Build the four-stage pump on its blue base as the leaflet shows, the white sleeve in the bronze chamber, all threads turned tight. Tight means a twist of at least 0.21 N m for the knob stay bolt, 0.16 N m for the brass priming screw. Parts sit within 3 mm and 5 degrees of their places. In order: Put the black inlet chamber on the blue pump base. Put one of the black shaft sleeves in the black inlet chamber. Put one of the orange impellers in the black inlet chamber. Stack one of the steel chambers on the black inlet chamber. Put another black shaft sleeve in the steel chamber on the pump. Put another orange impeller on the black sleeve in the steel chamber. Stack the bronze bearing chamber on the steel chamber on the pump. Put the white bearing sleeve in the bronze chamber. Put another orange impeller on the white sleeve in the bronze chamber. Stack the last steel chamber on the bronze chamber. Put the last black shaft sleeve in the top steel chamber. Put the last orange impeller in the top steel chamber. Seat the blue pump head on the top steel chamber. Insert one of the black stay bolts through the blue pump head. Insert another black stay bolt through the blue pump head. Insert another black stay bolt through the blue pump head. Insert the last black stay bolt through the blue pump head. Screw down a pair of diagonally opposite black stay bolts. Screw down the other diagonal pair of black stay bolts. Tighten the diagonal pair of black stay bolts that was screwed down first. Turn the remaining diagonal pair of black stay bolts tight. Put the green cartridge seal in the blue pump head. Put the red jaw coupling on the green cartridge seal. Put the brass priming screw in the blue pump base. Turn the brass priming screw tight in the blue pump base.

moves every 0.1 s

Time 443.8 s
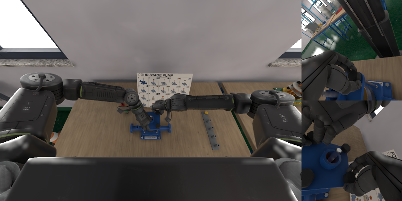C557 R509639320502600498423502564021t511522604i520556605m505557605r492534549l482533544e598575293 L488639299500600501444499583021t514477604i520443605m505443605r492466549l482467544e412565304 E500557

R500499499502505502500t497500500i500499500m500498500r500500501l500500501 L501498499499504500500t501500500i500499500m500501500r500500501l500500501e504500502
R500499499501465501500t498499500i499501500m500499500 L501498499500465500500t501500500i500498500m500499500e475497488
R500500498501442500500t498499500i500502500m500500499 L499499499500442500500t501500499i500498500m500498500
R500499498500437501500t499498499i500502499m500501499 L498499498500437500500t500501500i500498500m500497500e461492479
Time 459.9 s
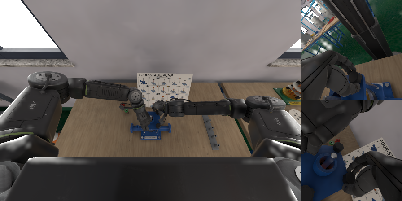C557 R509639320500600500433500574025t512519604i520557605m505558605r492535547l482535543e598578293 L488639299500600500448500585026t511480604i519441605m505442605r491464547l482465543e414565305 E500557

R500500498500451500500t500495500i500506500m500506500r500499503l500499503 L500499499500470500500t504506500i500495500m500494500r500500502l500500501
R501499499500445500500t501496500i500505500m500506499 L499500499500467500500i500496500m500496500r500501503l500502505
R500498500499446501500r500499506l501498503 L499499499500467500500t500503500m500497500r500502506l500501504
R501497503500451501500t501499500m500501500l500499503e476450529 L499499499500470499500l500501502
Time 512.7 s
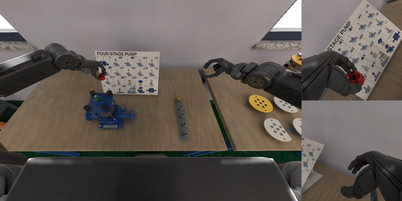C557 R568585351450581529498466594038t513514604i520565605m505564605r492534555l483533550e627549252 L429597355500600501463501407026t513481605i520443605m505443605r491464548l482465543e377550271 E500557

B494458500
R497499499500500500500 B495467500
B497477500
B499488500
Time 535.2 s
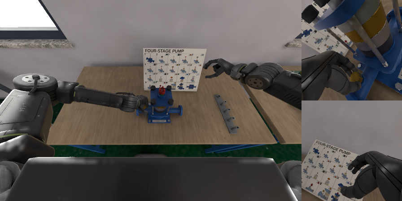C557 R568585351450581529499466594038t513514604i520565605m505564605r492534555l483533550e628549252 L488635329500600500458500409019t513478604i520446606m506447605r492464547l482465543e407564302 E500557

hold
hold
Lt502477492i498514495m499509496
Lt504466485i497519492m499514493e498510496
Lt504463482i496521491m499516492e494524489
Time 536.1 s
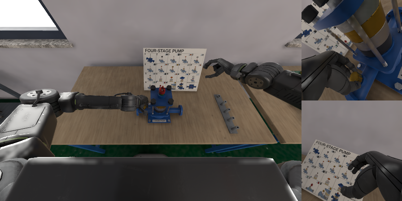C557 R569585351450581529498466594038t513514604i520565605m505564605r492534555l483533550e628549252 L488635329500600499457500410017t513477604i520446606m503448604r492464547l482465543e404575296 E500557

L498499498501511500500t500501500i498500500m502499500
L499500497501529500500
L499500497500547500500
L499500497499559500500e492456512
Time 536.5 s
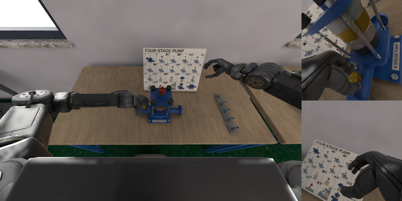C557 R568585351450581529499466594038t513514604i520565605m505564605r492534555l483533550e628549252 L488635328499600500429499430022t513479604i518444606m505445605r492464547l482465543e401574293 E500557

L498499498499561499500m501500500r500501502l500501502
L497498500500558498500t500494499i501505498m501503499r500502508l501502507e510458520
L497498502500553498500t500490498i501507498m500506498r500502506l501502505
L498498502500554499500t501486496i500510497m500509497r500500502l500500501
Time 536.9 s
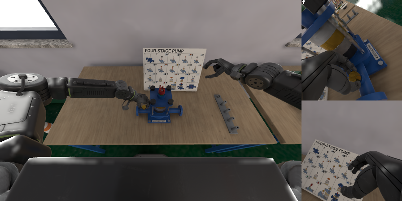C557 R568585351450581529499466594038t513514604i520565605m505564605r492534555l483533550e628549251 L487636328499600500401499488020t513476604i520444606m505443605r492466553l482467548e402561299 E500557

L499498500500558499500t501485496i499511497m500510497r500500498l500500498
L499498500499562498500t500487496m500509497
L499498499499564498500r500500498l500499498e539513518
L500498499499564498500t499489497r500500498l500499498e547504522
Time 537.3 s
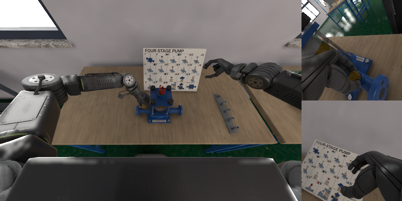C557 R568585351450581529499466594038t513514604i520565605m505564605r492534555l483533550e628549252 L487636328499600500416499555019t514475604i520444606m505443606r492466550l482466545e411566303 E500557

L500498498499563499500t500491497i499509497m500508497l500500499e553491524
L500497499499534500500t500496499i499504499m500503499r499500500e533486516
L499497499500493500500t501499500i500499500m500499500r500500501l500500501
L498498499500457500500t501500500i500497500m500498500l500500501e470488491
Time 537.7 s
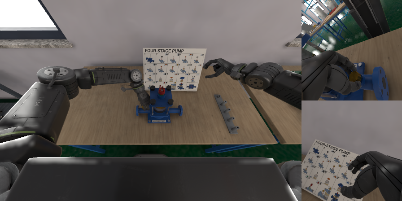C557 R568585351449581529499466594038t513514604i520565605m505564605r492534555l483533550e627549251 L487635328500600500435500576022t514477604i520444606m505443606r492466550l482466545e421563309 E500557

L498498498500439500500i500497500m500498500
L498499499500434500500t500501500i500497500m500498500
L499499499500434499500t500503500i500496500m500496500e474469491
L500499499500442498500t499505500i500496500m500496500r500500502l501501502
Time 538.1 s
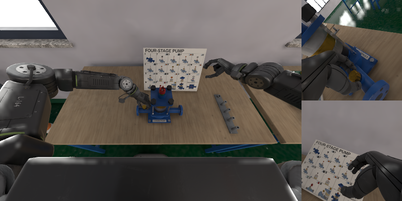C557 R569584351450581529498466594038t513514604i520565605m505564605r492534555l483533550e628549252 L488635329498600500401498513027t514479604i520439606m505439606r492466550l482466545e409556305 E500557

L500498498500454498500l501501503e505454505
L500497497500466498500t499503500i500499500m500500499e506468504
Re500499502 L501497495499472498500i500501500r500500502l500500502e492501495
L501498496499474498500m500501500e478531486
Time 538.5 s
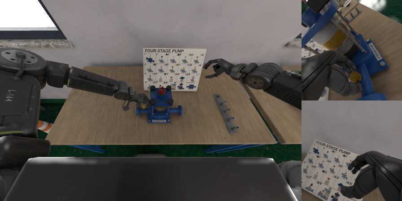C557 R568585351449581529499466594038t513514604i520565605m505564605r492534555l483533550e628549252 L488635328500600499404499473032t513482604i520438606m505438605r492466553l482467548e409546305 E500557

L500500497500467499500l500500501e473549480
L498500500501454500500r499500502l500500501
L498499501502442500500t500495500i500506500m500505500l500500501
L499498502502434500500m500506500r500501502e505555488
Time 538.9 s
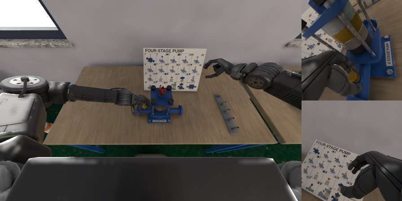C557 R569585351450581529498466594038t513514604i520565605m505564605r492534555l483533550e628549252 L488635327500600498430499429028t513481604i520441606m506440606r491466555l482467550e402563298 E500557

L499497502502450499500i500506500
L500499501502490499500t500501500i499502499m500501499
L499500499501530500500t500495498i499505498m500503498r500500499e492480501
L498501498500556500500t501486496i499508498m499506497r500500497l500500498
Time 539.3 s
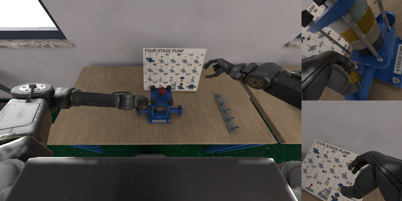C557 R568585351450581529499466594038t513514604i520565605m505564605r492534555l483533550e628549252 L488636328500600499437499423021t513477604i520444605m505443605r492466555l482467550e402570297 E500557

L498499498500560500500t502477492i498512496m499511496l501500498
L499498499500551499500t503472488i497517494m499515494e515442521
L499498500500540498500t503474489r500500498l501499498
L498498502501533499500r500500498e523461518
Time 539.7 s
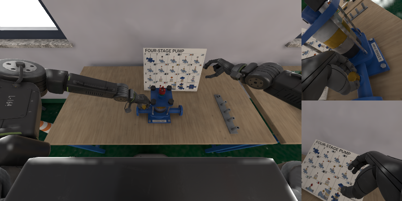C557 R569585351450581529499466594038t513514604i520565605m505564605r492534555l483533550e628549251 L488636327500600499404500471018t512475603i519445605m504444604r492467552l483467547e405552302 E500557

L498498503501532500500t504476491i499514496m501514495r500500498l500500498
L499498502501540500500t503478492i499514496m501512496r500500498l500500498
L499498501500550499500t500482494i499511497m501510497r500500498
L499498500499559498500t498485495i498510497m500507497r500500498l500500498
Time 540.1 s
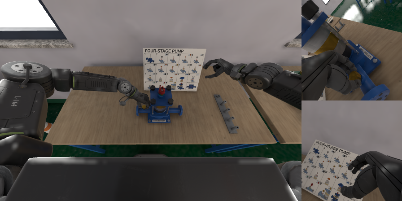C557 R568585351450581529499466594038t513514604i520565605m505564605r492534555l483533550e628549252 L488636328499600500401499517018t515475604i520445605m505444605r492467550l482467545e408555304 E500557

L499498500499564498500t497489497i498508498m500506498r500500498l500499498
L500498499499567499500t496493498i499507498m500505498r500499498e543516517
L500498499499565499500t496494498i499507498e551506520
L500498499499548500500l500499499
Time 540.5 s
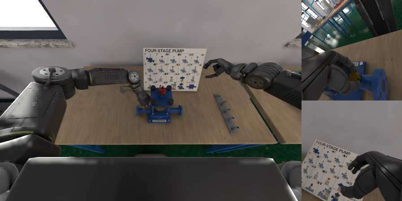C557 R568585351450581529499466594038t513514604i520565605m505564605r492534555l483533550e628549252 L488635328500600500439500579019t513476604i520445605m505444605r492466548l482466543e419562308 E500557

Lt498492497r499499499
L499498499500510501500t499489497i499507498m500506498
Lt499487496i498508497m500507497
Lt499485495i498509497m500508497r500499500
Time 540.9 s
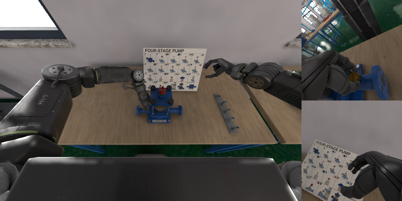C557 R568585351450581529499466594038t513514604i520565605m505564605r492534555l483533550e628549251 L488635328500600499451501587019t513476604i520446605m505444605r491465547l482465543e425562310 E500557

hold
Lt500484495
L500498499500498500500t500487496i499507498m500507498
L500498499500481500500t500495499i500503499m500503499
L499498499500460500500t500501500i500499500m500499500e469496490
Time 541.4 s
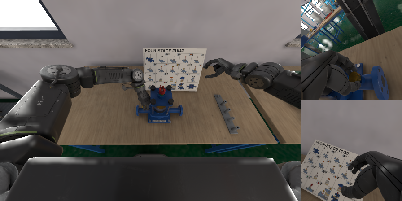C557 R568585351450581529499466594038t513514604i520565605m505564605r492534555l483533550e628549251 L488635328499600499442500582020t513477604i521445605m505444605r492464547l482465543e424562310 E500557

L499498499500444500500t500501500
L498499499500436499500t500502500i499498500m500498500e456485483
L498499499500436499500t500502500i499498500m500498500
L499500499501438499500t500503500i500497500m500496500
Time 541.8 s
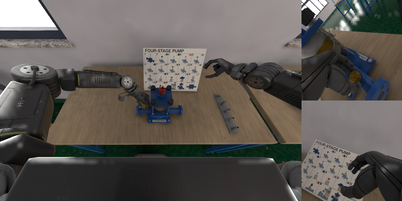C557 R569585351450581529499466594038t513514604i520565605m505564605r492534555l483533550e628549252 L488635328499600500403499524025t513479604i520441605m505441605r492464547l482465543e410557305 E500557

Re500500503 L500499499501448499500m500497500e499455502
L500498498501460498500i500499500m500499500e513451508
L499498496499471498500i500499500r500501501l500500501
L500499495499476498500t500502500m501500500l500501503
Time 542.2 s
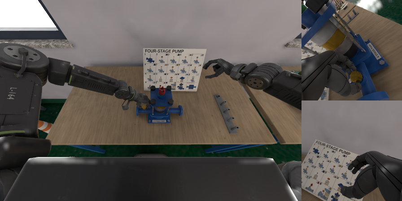C557 R568585351450581529499466594038t513514604i520565605m505564605r492534555l483533550e628549252 L487636328500600500402500478029t513481604i520440605m505439605r492465548l482465543e411544306 E500557

L500499496499477499500i500499500m500499500r500501505l501502503
L499499498500476499500i500499500r500501504l500501503
L498499500501465500500e477549481
L498500500501452500500t500499501i500502500m500502500r500500504l500501504
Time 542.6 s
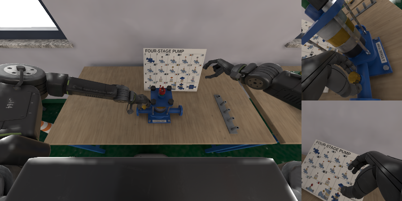C557 R569585351450581529498466594038t513514604i520565605m505564605r492534555l483533550e628549252 L488636327500600499414499449031t512482604i520439605m505438605r492466552l482466546e404555302 E500557

L499499501501440500500t500496501i500505500m500505500
L499498502502437499500i500505500r500500503e510548493
L499498501502466499500t500495500i500505500m500505500
L500499500502508500500t500497499i499502499m500501499
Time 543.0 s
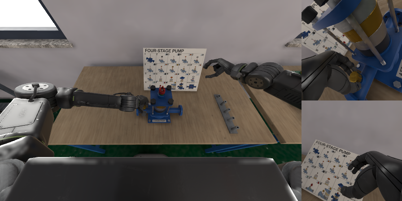C557 R568585351450581529499466594038t513514604i520565605m505564605r492534555l483533550e628549252 L488635328501600500454500411023t513478605i520443606m505443605r492466555l482468550e404570298 E500557

L499500499501544500500t501490497i499505498m500504498r500500499l500499499e491469503
L499500498500560500500t502483494i499508497m500506497r500500497l501500498
L498499499500553499500t502478492i499511497m500510496
L499498500500539499500t502474490i498514496m500513495l501500498
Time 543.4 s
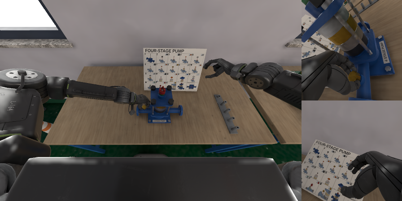C557 R569585351450581529499466594038t513514604i520565605m505564605r492534555l483533550e628549251 L488636327500600500412500453019t513475603i520444605m505443604r492466553l483467548e403558300 E500557

L499498500500527499500t502475490m500514495r500500498l501500498
L500498499500522499500i498515496r500500498
L498498500500520500500t502476491i498513496m500512496r500500498l500500498e533457517
L499498501501519500500t502479492i499511497m500510496r500500498l500500498e523476511
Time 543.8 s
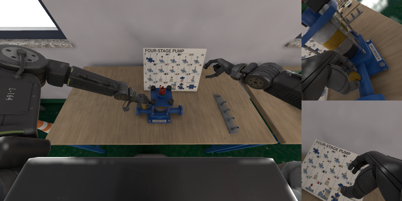C557 R569585351450581529499466594038t513514604i520565605m505564605r492534555l483533550e628549251 L488636327501600499403500478018t512475604i520445605m505444605r492466551l483467546e410544305 E500557

L499499501501521501500t502482494i498509497m500509497r500500498e499510500
L500499500501533500500t501486496i499508498m500507498r500500498l500499498
L499499500499547500500t499489497i499506499m500505499r500499498e489554493
L498499500499559499500t498490497i499505499m500504499
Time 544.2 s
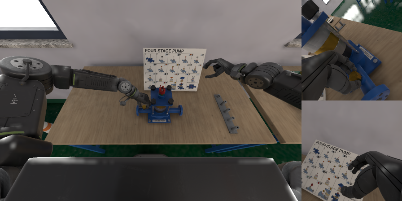C557 R569585351450581529498466594038t513514604i520565605m505564605r492534555l483533550e628549252 L488635329499600500401499517019t514475604i521444606m505444605r492466548l482466544e410552305 E500557

L499499499499565499500t497492498i499505499m500504499l500499499
L500499499499567499500t497494498i499505498m500504498r499499499e541520515
L499499499499562499500t498495499i499504499e548508518
L499498499499528500500t500498500i500501500m500501500r500499500
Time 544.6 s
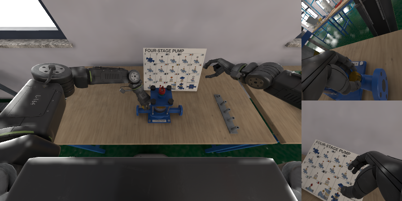C557 R568585351450581529499466594038t513514604i520565605m505564605r492534555l483533550e628549252 L488635328500600500437500578020t514477604i520444605m505444605r491465547l482466543e419560309 E500557

L499499499499487500500t501500500i500499501m500499501r501501501l500501501
L498499498500454501500i500498500m500498500e467492488
L497499498500439500500t500501500i500498500m500498500
L498499498500434500500t501502500i500497500m500497500e468474488
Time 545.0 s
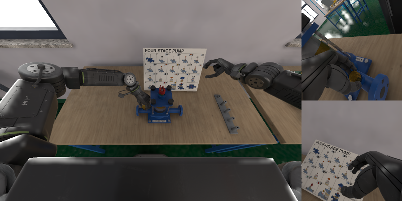C557 R568585351450581529498466594038t513514604i520565605m505564605r492534555l483533550e628549251 L488636328499600500409499542024t514478605i521441606m505441605r492466548l482467544e414558307 E500557

Re501500502 L499499498500435499500t500505500i500495500m500495500e488455497
L500498498500449498500r499500502l500500502
L500497497500467497500t499504500i499498500m500498500r499499504
L500498497500481498500t499502500r499500504
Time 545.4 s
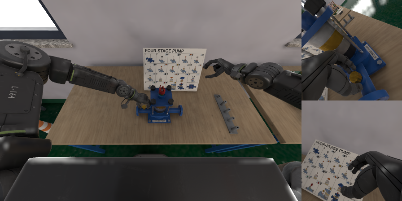C557 R568585351450581529499466594038t513514604i520565605m505564605r492534555l483533550e628549252 L488635328500600500401500487033t514482605i520437606m505437605r492466551l482467545e413543307 E500557

L502499495499488499500t499501500m500501500l501501504
L513501481494495497500i500501499r500500502e492520498
Re499500501 L505499492498492499500r500500502e450569477
L493499505502487501500e438581468
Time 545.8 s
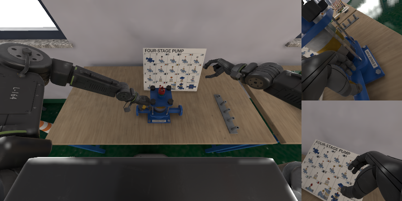C557 R568585351449581529499466594038t513514604i520565605m505564605r492534555l483533550e628549251 L491635324503600495402502479030t513483605i520438605m505442605r492466554l482468549e412544307 E500557

L484498515506483503500r500500502l500500501e457559471
L489499510504485503500e479532482
L496500504502487501500e490521489
L499500501501488501500e494517492
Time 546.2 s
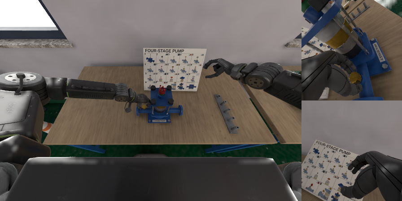C557 R569585351450581529499466594038t513514604i520565605m505564605r492534555l483533550e628549252 L488635328500600499407500462032t513483605i520438605m505438605r492466555l482468550e401560299 E500557

L499500500500487500500
L499500498500473500500
L499500498500456500500t500497500i500501500m500503500
L499500499501442500500t500495500i500504500m500505500
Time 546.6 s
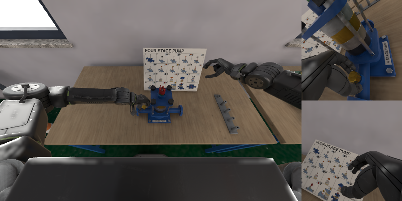C557 R569585351450581529498466594038t513514604i520565605m505564605r492534555l483533550e628549252 L488636327500600498425499434030t513482605i520439605m505440605r492466555l482468550e400568296 E500557

L499498501502439500500t500495500m500505500e516541494
L500498501502471499500t500495500i500504500m500501500
L500499500502512500500i500504500
L499500499501547500500t500497499i500501500m500503499e488468505
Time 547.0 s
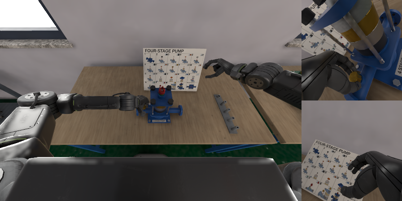C557 R568585351450581529499466594038t513514604i520565605m505564605r492534555l483533550e628549252 L488636328500600500443500418023t513478605i520443605m505442606r492466555l482468550e402576294 E500557

L498500498500561500500t501484495i499506498m500509497r500500498l500499499
L498499499500560499500t502475490i498511496m500514494l501500498
L498498500500555498500t502475490i498513496m500515494r500500497
L498497502500550499500t502477491m499516494l501500498e514470517
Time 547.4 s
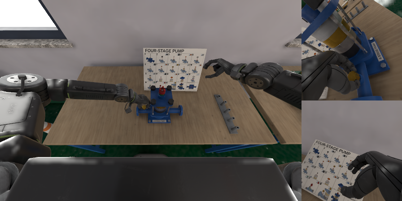C557 R569585351450581529499466594038t513514604i520565605m505564605r492534555l483533550e628549251 L488636327499600499404499472018t513474604i519444605m505442605r492466553l483467548e402561298 E500557

L499497503500551499500r500500498l500500498
L499497502500556499500t501479492m499514495r500500498l500500498
L500497501499561498500t498481493i499511497m500513495r500500498l500500498
L500497500499565498500t497483494i499510497m501511496r500500498e536519515
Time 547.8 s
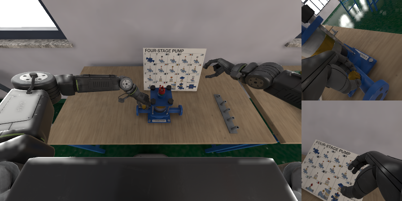C557 R568585351450581529499466594038t513514604i520565605m505564605r492534555l483533550e628549252 L487636328499600500406499534018t516474604i520443605m504443605r492466551l482467546e407563303 E500557

L500497500499566498500t496486495i499509498m501510496r500500498l500499498
L500497499499565499500t496487496i499508498m501509497r500500498e552499522
L500497499499548499500t496489496i499507498m500509497r500499498
L500497499i499506498l500499499
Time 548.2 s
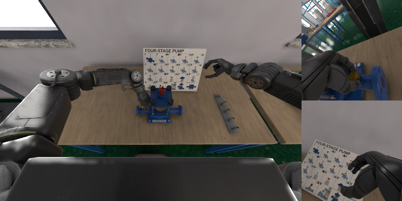C557 R568585351450581529499466594038t513514604i520565605m505564605r492534555l483533550e628549251 L487636328500600499447501585019t514475604i520444605m505443606r492466549l482466544e421565308 E500557

L500497499500510500500t498489497i499504499m500508497
Lr500499499
Lt498487496i500505499l500499499
hold
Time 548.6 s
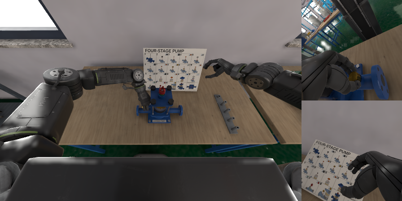C557 R569585351450581529499466594038t513514604i520565605m505564605r492534555l483533550e628549251 L488636328500600499451501587019t513476604i520444605m505443606r492465548l482465543e424564309 E500557

Lt498488496
L500498499500498500500t498491497i499503499m500506498
L500498499500481500500t499496499i499501500m500502499e487496497
L499498499500460500500t500501500i500499500m500499500
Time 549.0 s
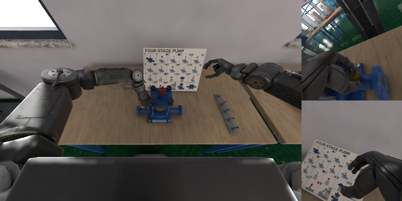C557 R569585351450581529499466594038t513514604i520565605m505564605r492534555l483533550e628549251 L488636328500600499442500582021t513477604i520444605m506443606r492464547l482465543e423564309 E500557

L499498499500444500500t500501500i500499500m500499500e458491485
L498499499500436500500t500501500i500498500m500498500
L498499498500436499500t501502500i500498500m500497500e463480485
L498500498501438499500t500505500i500496500m500495500r500500501l500501501
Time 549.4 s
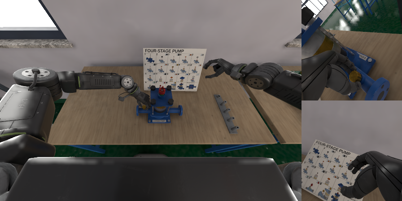C557 R569585351450581529498466594038t513514604i520565605m505564605r492534555l483533550e628549252 L488636328499600500403499524025t513478604i520441605m506440606r492464547l482465543e410560304 E500557

L499499498501445499500i500495500m500497500
L500498497500454498500r500501505l500502504e494474499
L501498495499461497500i499499500r500500504e488504492
L501499495499462498500i499501500r500501503l501501505e478534482
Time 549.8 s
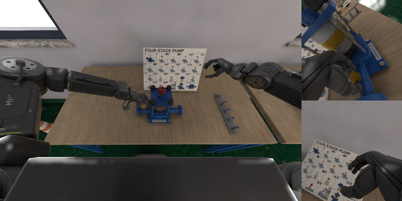C557 R568585351449581529499466594038t513514604i520565605m505564605r492534555l483533550e628549252 L487635328499600499404499472033t513483604i520437605m506438606r492465552l482467546e406551303 E500557

L499499498500455499500r500500502e479551477
L498499501501444500500t500498500i500502500m500504499r500501504l501500503
L498499502502436500500t500495500i500505500m500506499l500500502e501554485
L499498502502437499500
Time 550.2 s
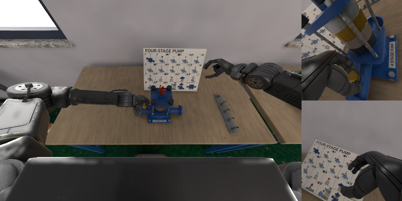C557 R569585351450581529498466594038t513514604i520565605m505564605r492534555l483533550e628549252 L488636327500600498438498422027t513480604i520441605m506441605r492466555l482467550e402568297 E500557

L500498501502470499500t500496500i500505500m499500500
L499499500502512500500t500499500i500501500m499501500e497493500
L498501499501546501500t501488497i499506498m499506498r500500498l500500499
L498501498500561500500t502478492i499511497m500512496l500500498
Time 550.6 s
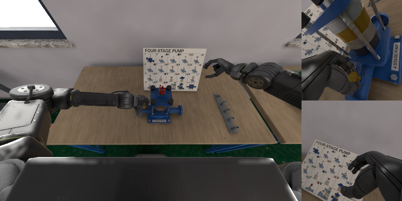C557 R568585351450581529499466594038t513514604i520565605m505564605r492534555l483533550e628549252 L488636328499600500430499429020t514476604i519443605m505443605r492466555l482467550e402570296 E500557

L498499499500559499500t503471488i498515495m500515494r500500497l501500498e508443520
L498498500500551498500t502475489l501500498e518444523
L498498502501543499500m500516494r500500498l501499498e516467516
L498498503501543500500t503477491i499513496m500515495r500500498e510502506
